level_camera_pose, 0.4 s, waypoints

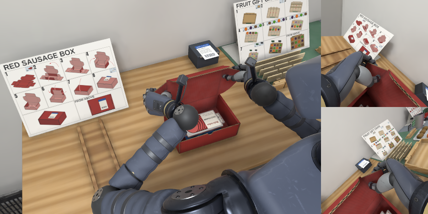R 231 640 746, -63 50 60, 69 -1 73, 26, tips 15 26 124, 21 67 125, 4 67 125, -13 71 122, -29 72 109. L -29 640 656, 13 50 86, 99 1 -15, 26, tips 15 -26 124, 21 -67 125, 4 -67 125, -13 -71 122, -29 -72 109. Base. Camera 832, -3 74 67, 100 4 0
R558660436437550560569499573026t500500500i500500500m500500500r500500500l500500500 L493660414513550586599501485026t500500500i500500500m500500500r500500500l500500500 B500500500

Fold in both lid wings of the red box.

R555660430437550559568500573026r501494498l504494499 L499660411514550585599500484021t500500501r501504500l501502500
